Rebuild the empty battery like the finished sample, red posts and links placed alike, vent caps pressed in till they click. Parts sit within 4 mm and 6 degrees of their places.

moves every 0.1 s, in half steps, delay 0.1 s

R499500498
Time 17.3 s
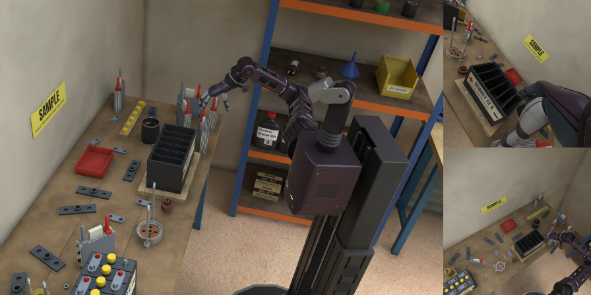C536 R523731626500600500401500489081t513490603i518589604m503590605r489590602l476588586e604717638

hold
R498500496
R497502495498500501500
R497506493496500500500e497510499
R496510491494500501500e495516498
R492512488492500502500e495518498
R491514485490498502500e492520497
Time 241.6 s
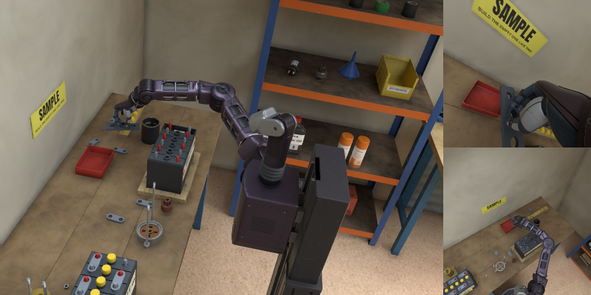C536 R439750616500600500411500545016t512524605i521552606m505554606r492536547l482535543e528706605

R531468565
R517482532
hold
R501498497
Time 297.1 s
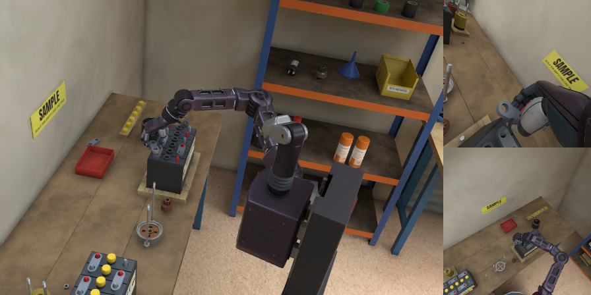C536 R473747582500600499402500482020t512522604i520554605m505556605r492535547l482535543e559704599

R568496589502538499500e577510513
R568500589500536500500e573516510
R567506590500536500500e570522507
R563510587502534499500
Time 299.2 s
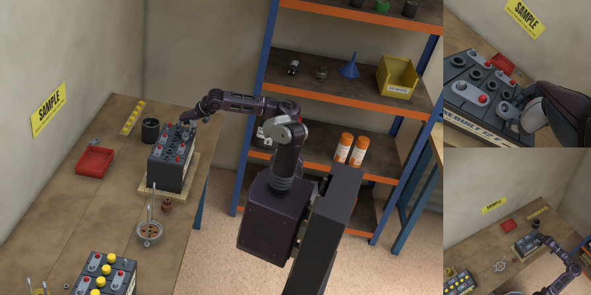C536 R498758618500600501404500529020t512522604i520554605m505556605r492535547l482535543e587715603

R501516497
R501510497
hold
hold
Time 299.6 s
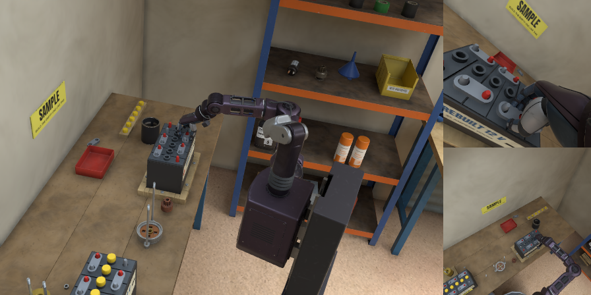C536 R498761617499600501404499529020t511522604i520553605m506556605r491536547l482535543e587716603

hold
Rt501514496i499493498m500493497
R499500498t500501500i500499500m500499500
Rt500498500i500502500m500502500
R499500498499500498500t500496500i500504500m500504500
Rt500495500i500507500m500506500r500500501l500500501
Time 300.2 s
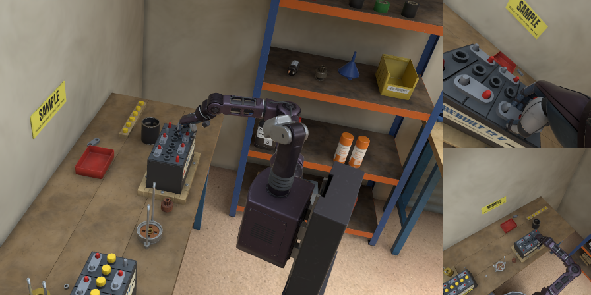C536 R498761617499600501404499529023t512520604i520554605m506557605r491536547l482535543e587716603

Rm500507500r500500503l500499503
Rt501498500m499507500r500499504
R499494498t501500500m499506501r501497504l501498504
R499482498m499506501r500498504
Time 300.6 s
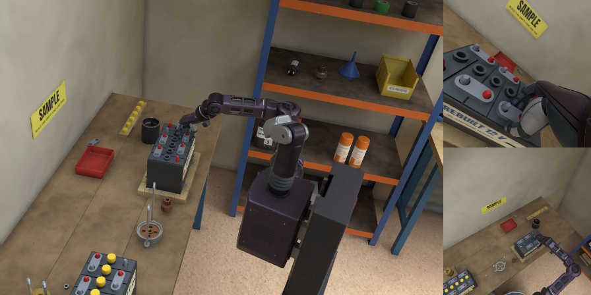C536 R498761617500600501404500529032t512516604i520561605m506561604r491535550l481534546e587716603

R497468499r500499504l500500502
R499456498m500499500l500500501
R499444498t500495500i500505500m500501500l500500501
R501434497r500500501e496476497
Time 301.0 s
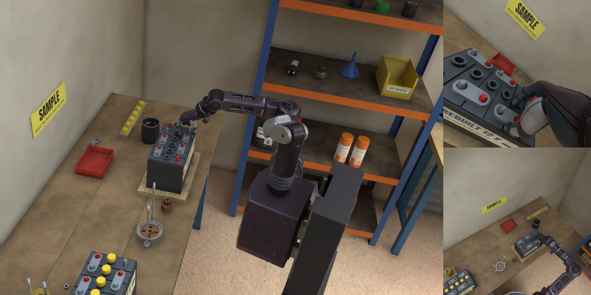C536 R498756618500600501404500529035t512517604i520561605m505566605r491534554l482533548e587715603

R501440497t500496500l501500501
R500464496
hold
R499500498
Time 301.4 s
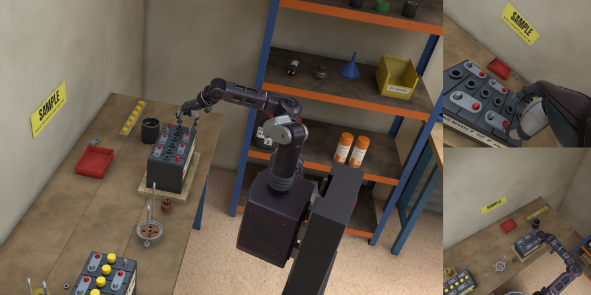C536 R498746617500600501404500529042t512512604i520566605m505567605r491534555l482533549e587711602

hold
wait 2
B500499502
B499494506
B497488513
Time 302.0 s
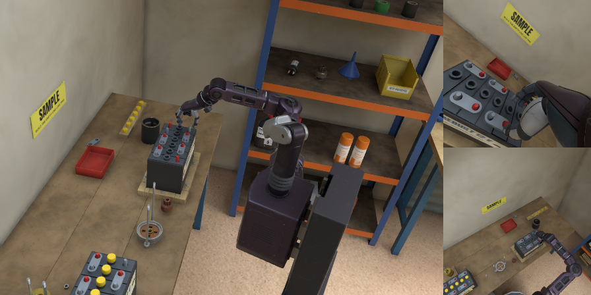C536 R498746617500600501404500529042t512512604i520566605m505567605r491534555l482533550e586711602

B496481521
B495475528
B494468535
B493463541
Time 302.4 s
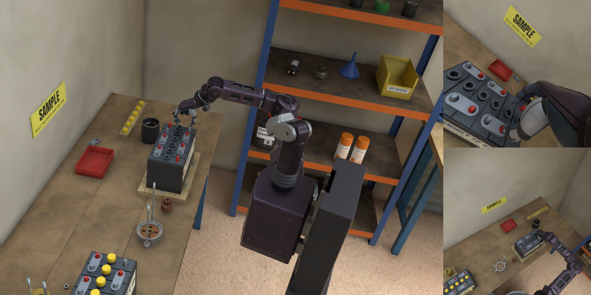C536 R495746619500600501403500523042t512512604i520566605m505567605r491534555l482533550e584711609

B493457547
B492452552
B492447558
B491444562
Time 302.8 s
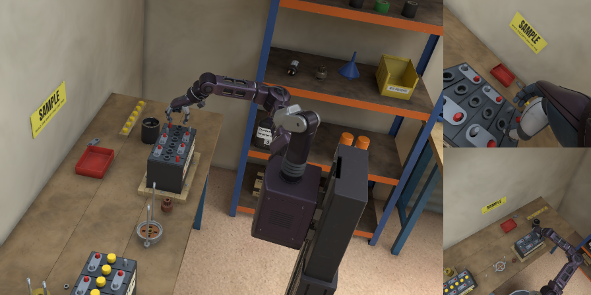C536 R488746621500600501401500511042t512512604i520566605m505567605r491534555l482533550e577711623

B491440566
B491438568
B491435571
B490434573
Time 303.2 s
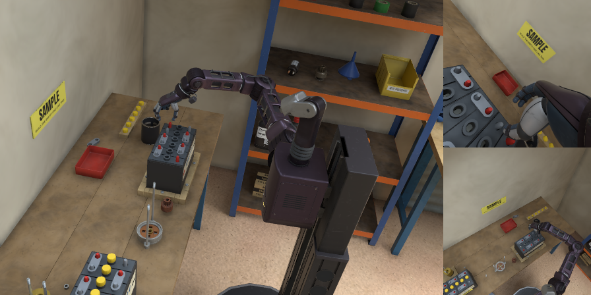C536 R476746623500600501400500492042t512512604i520566605m505567605r491534555l482533550e564711641

B490432575
B490432575
B490433573
B490434573
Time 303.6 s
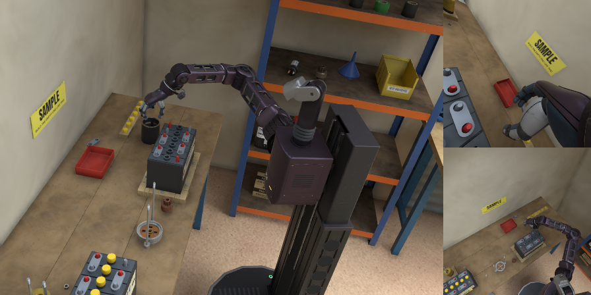C536 R463746623500600501404500471042t512512604i520566605m505567605r491534555l482533550e545711659

B491437570
B491439567
B491441564
B491445560
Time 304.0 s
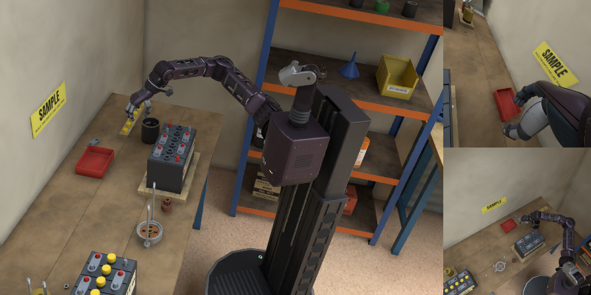C536 R451746620499600501412500453042t512512604i520566605m505567605r491534555l482533550e524711672

B492451554
B492456550
B493460545
B494466538
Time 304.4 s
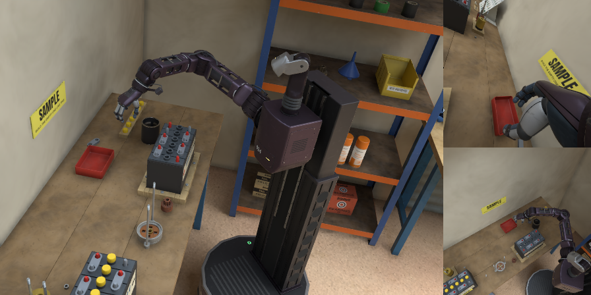C536 R441746616499600500421500439042t512512604i520566605m505567605r491534555l482533550e505711679

B495472530
B496478524
B497484517
B498492510
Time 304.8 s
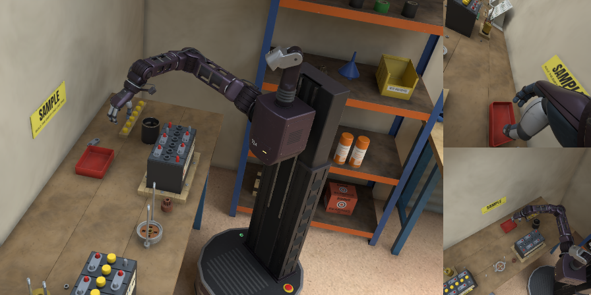C536 R436746613499600500427500432042t512512604i520566605m505567605r491534555l482533550e494711681

hold
hold
hold
hold
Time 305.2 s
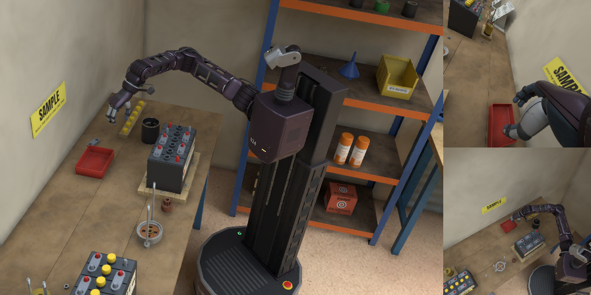C536 R436746612499600500428500431042t512512604i520566605m505567605r491534555l482533550e492711681

hold
hold
hold
R482502522500514500500
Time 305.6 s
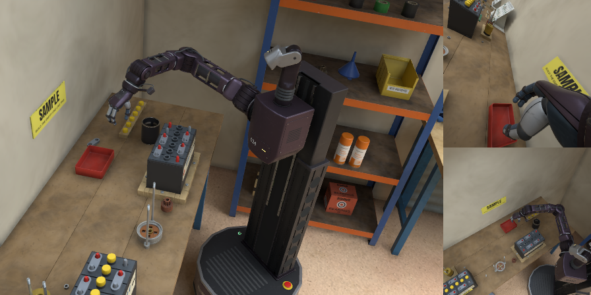C536 R435746612499600500428500431042t512512604i520566605m505567605r491534555l482533550e492711682

R460506546500528500500
R442518565500536500500
R438528566500538500500
R438538566500540500500
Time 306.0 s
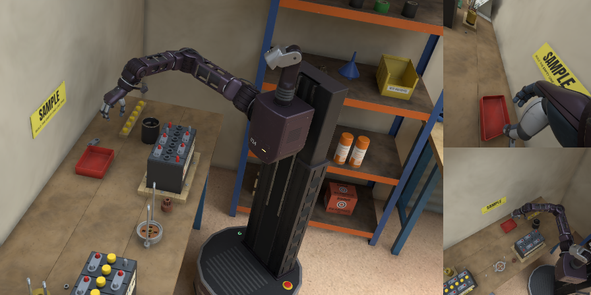C536 R427749621500600500417500444042t512512604i520566605m505567605r491534555l482533550e492712682

R440544566501540502500
R440548566501540502500
R442552565501540502500
R445558561500540500500e487504482
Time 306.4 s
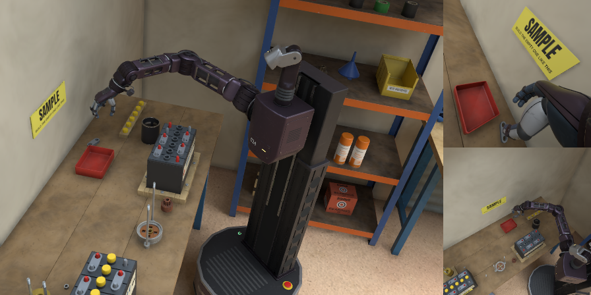C536 R415757634500600500405500469042t512512604i520566605m505567605r491534555l482533550e492715682

R450566554501540502500
R456574547501540502500
R463582539501540502500
R473586528501538502500
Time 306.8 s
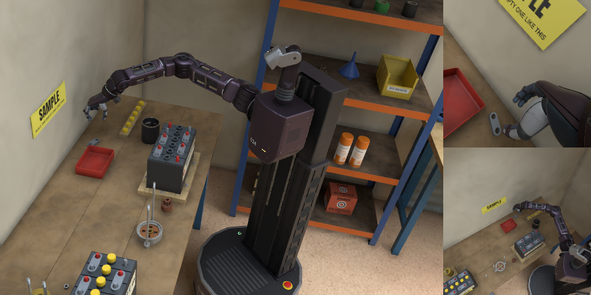C536 R405771645500600500400500495042t512512604i520566605m505567605r491534555l482533550e489716678

R483582517501534502500
R493572508501528502500
R497556504500522500500
R501538502500514500500
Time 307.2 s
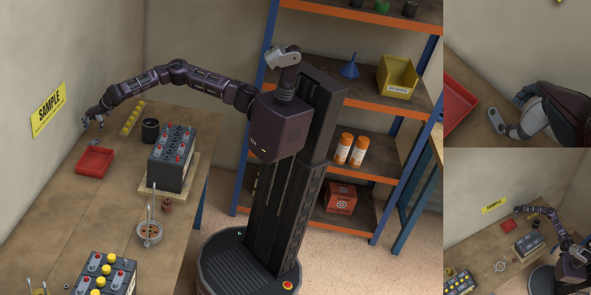C536 R402786649500600500401500517042t512512604i520566605m505567605r491534555l482533550e485721671

R502520499
R504508498
R504504498
hold
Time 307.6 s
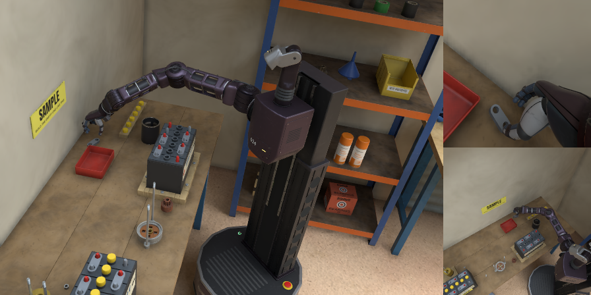C536 R402791649500600500402500521042t512512604i520566605m505567605r491534555l482533550e483723669

hold
hold
R500514496
R497532495501498502500
R497546495
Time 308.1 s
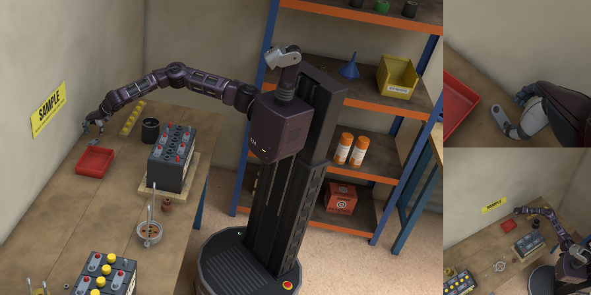C536 R402792649500600500402500521042t512512604i520566605m505567605r491534555l482533550e483724668

R501548497
R502542499
R502532499
R502518499
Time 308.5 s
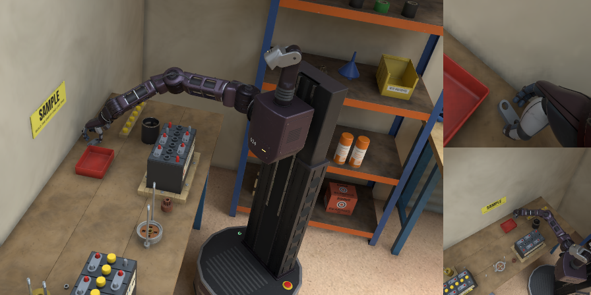C536 R401801648500600500402500520042t512512604i520566605m505567605r491534555l482533550e482728665

hold
hold
Rt500507500i500494500m501494500
Rt500513500i500488500m500488500
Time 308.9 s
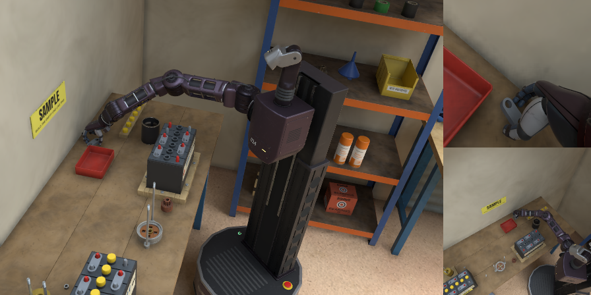C536 R401803648500600500402500520042t512512604i520566605m505567605r491534555l482533550e482730664

Ri500488500
Rt500512500i500490500m500488500
Rt501504499i499498499m500499499
Rt502515495i499494497m500496497r500500498l500500499
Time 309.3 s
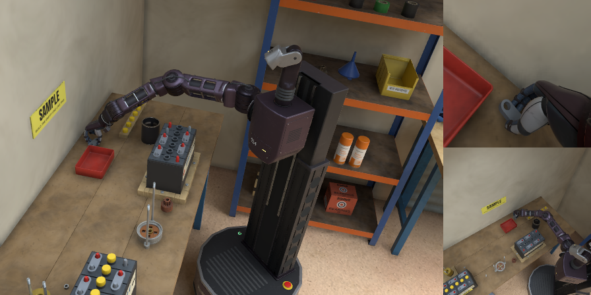C536 R401803648500600500402500520023t512520605i521556606m505554606r491534555l482533550e482730664

Rt503526490i498489495m500493495l500500498
Rt503528489i498487496m500490496r500500497
R502498499t503527490i498485496m499488496l501500498
R502490499r500500498l501500498
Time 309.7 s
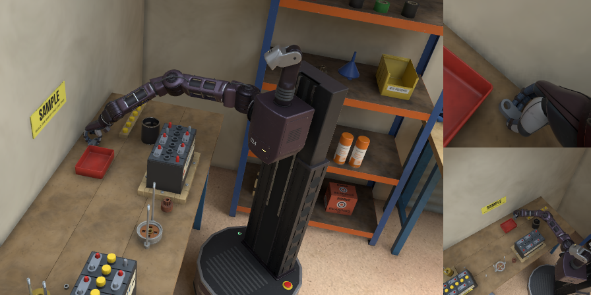C536 R401803648500600500402500520020t512523604i520556605m506555604r492534553l482533548e482730664

R502480499m499487495r500500498
R504458498498498501500i498485495r500500498l500500498
R505438496
R511418481500492500500r500500498l500500498
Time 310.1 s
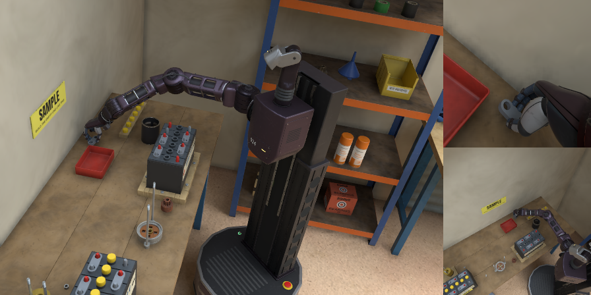C536 R401798648500600500402500519020t512523604i520556605m505554604r492533551l482533546e482728665

R521410459500486500500
R534422431500482500500
R543440409500482500500t503527489r500501498l500501499e504466505
R548460396500482500500
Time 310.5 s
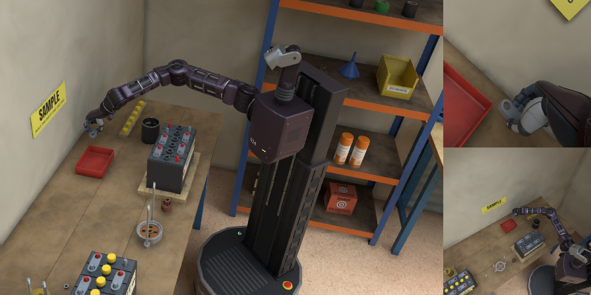C536 R405783639499600500401499511020t512523604i519556605m505554604r492533549l482533544e484721671

R550470390500482500500
R552480389499482498500
R551482388499482498500
R551486388500480500500
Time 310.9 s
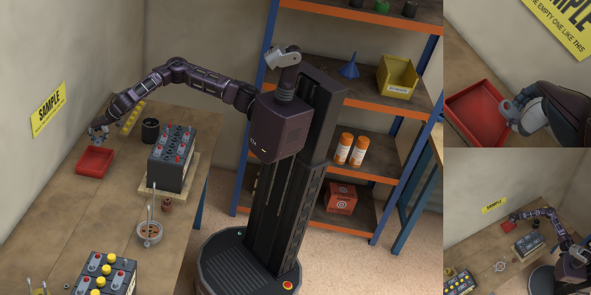C536 R414778618499600500400499499020t512523604i519556605m505554604r492534548l482534543e483717668

R552488389500480500500e482488453
R549490397500482500500e485482450
R542492412500486500500
R527496445500492500500
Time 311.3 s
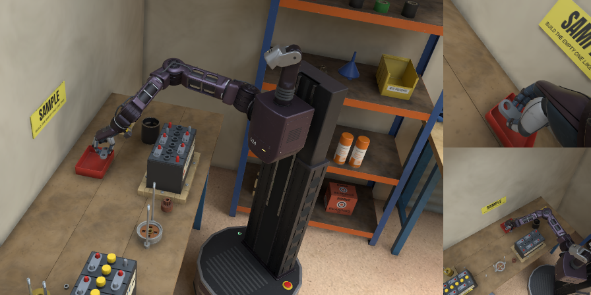C536 R425776595499600500401499485020t512523604i519556605m505554604r492534548l482534543e480714657

R513496476
hold
hold
hold
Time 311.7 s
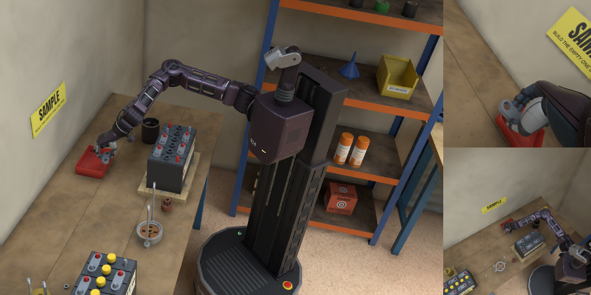C536 R426776592499600500401499484020t512523604i519556605m505554604r492534548l482534543e479714655

hold
B500500494
B500500484
B500499471
B500499460
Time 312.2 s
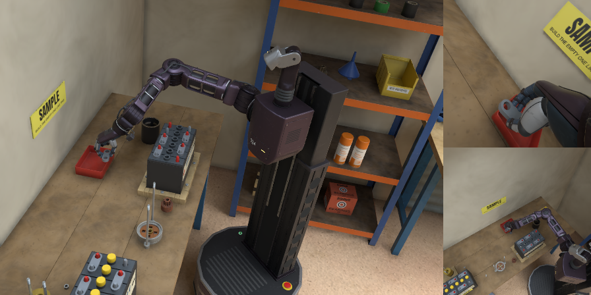C536 R425776597500600500401500487020t512523604i519556605m505554604r492534548l482534543e480714657

B501499449
B501499439
B501498431
B500498425
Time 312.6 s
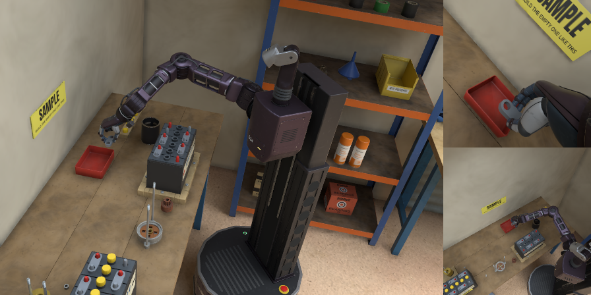C536 R424776623500600500400500502020t512523604i519556605m505554604r492534548l482534543e486714672

B500498420
B500499418
B500499416
B501498418
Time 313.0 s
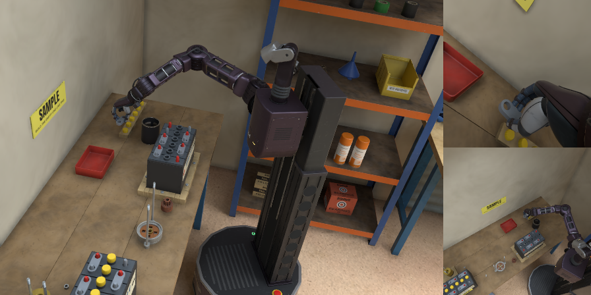C536 R430776661500600500403500525020t512523604i519556605m505554605r492534548l482534543e502714695

B501498420
B501498425
B500499432
B500499441
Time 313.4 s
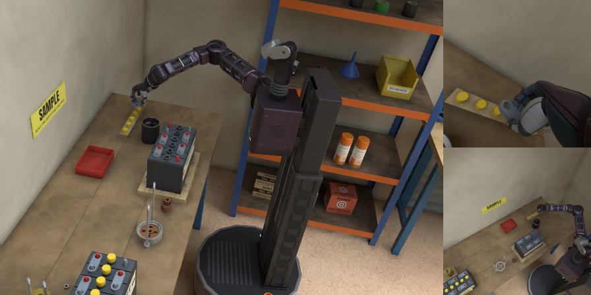C536 R446776700500600500412500547020t512523604i519556605m505554605r492534548l482534543e526714717

B500499450
B500499461
B500499473
B500499485
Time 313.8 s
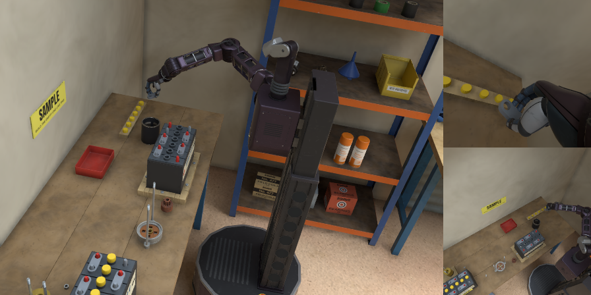C536 R456776716500600500418500557020t512523604i519556605m505554605r492534548l482534543e537714723

hold
hold
hold
R500468480500490500500 B500500500
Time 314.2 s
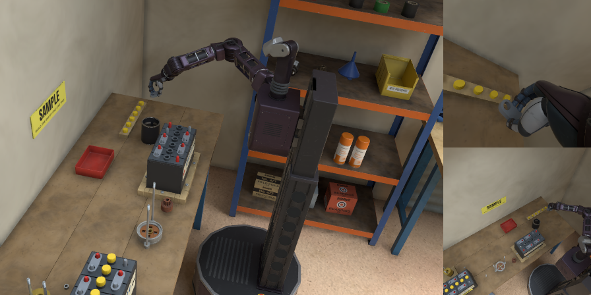C536 R458776718500600500419500558020t512523604i519556605m505554605r492534548l482534543e540714725

R499438461500480500500
R496424431500474500500
R498434410500470500500
R499448394500468500500e483470483
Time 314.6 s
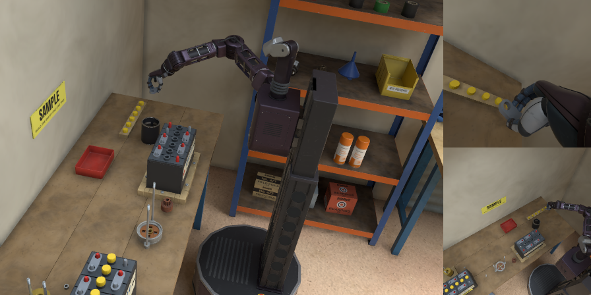C536 R457766709500600500412500547020t512523604i519556605m505554605r492534548l482534543e540711725

R504456390500468500500e483470482
R509464387500470500500e479472479
R514468388500470500500e479478479
R520470387500470500500e478478477
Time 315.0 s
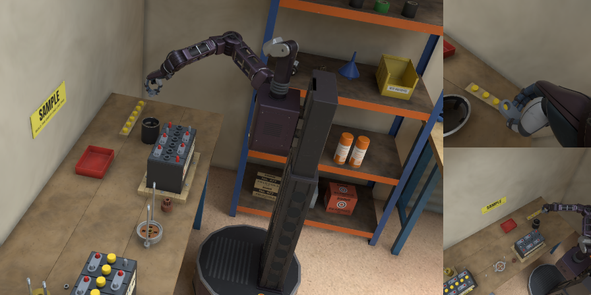C536 R458758688499600500404499528020t512523604i519556605m505554605r492534548l482534543e537705721

R525472389499468498500e480478476
R531476388499468498500e479478474
R533476392500470500500e478478473
R539478391500476500500e477474471
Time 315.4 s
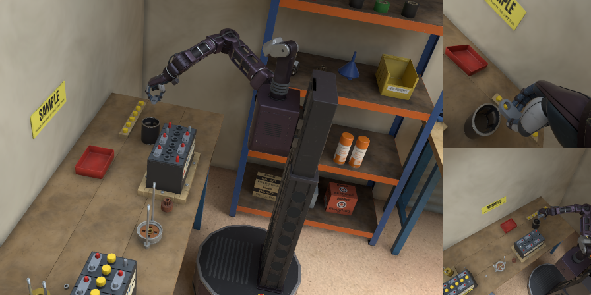C536 R463753667500600500400500507020t512523604i519556605m505554605r492534548l482534543e532701716

R546480395500482500500
R553480396499490498500
R554484399
R556488407e478452444
